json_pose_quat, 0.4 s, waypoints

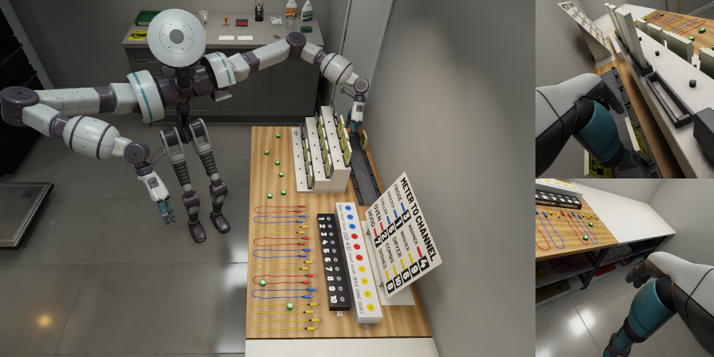R 579 -308 1097, 0 0 -100, 100 0 0, 119, tips 21 -14 152, 30 130 154, 6 130 155. L 467 794 985, -5 -13 -99, -88 47 -2, 51, tips 21 -9 153, 21 -106 154, 9 -55 92. Base. Camera 1521 -386 2194, -58 35 -73, 51 86 1
{"right": {"position": [0.579, -0.308, 1.097], "rotation": [0.000, 0.707, 0.707, 0.000], "gripper": 0.119, "thumb": [0.021, -0.014, 0.152], "index": [0.030, 0.130, 0.154], "middle": [0.006, 0.130, 0.155]}, "left": {"position": [0.467, 0.794, 0.985], "rotation": [0.054, 0.515, -0.854, 0.043], "gripper": 0.051, "thumb": [0.021, -0.009, 0.153], "index": [0.021, -0.106, 0.154], "middle": [0.009, -0.055, 0.092]}, "base": [0.000, 0.000, 0.000]}

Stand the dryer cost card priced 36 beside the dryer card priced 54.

{"right": {"position": [0.578, -0.308, 1.097]}, "left": {"position": [0.467, 0.791, 0.961], "rotation": [0.053, 0.519, -0.852, 0.043], "gripper": 0.050, "index": [0.021, -0.107, 0.154]}}
